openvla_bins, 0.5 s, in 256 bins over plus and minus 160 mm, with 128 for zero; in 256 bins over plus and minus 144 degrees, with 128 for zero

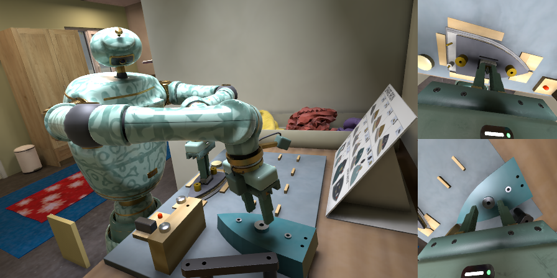R 106 154 514, 27 88 39, 53 20 -82, 44. L -13 112 797, 13 94 31, -46 34 -82, 12. Base. Camera 1226, -13 -94 -31

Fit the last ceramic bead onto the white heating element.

128 128 128 128 128 128 102 133 72 143 127 118 125 28 128 128 128
